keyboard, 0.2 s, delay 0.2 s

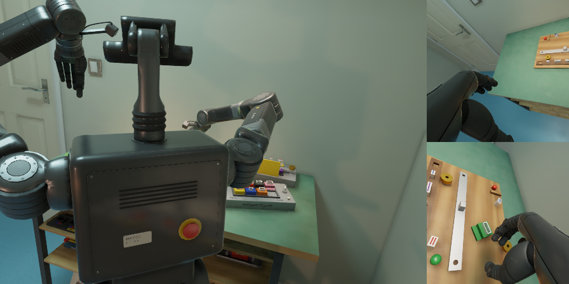R -79 505 1217, 0 100 -2, -69 1 73, 36, tips 15 22 124, 24 72 125, 6 73 125, -10 40 66, -21 39 60. L -371 171 823, 0 100 0, 40 0 -92, 96, tips 15 12 123, 21 -106 124, 4 -106 125, -13 -107 122, -28 -104 102. Base. Camera 598, 3 34 94, 100 -9 0

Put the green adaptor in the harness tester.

R> a20 f11 w10 e12 x1
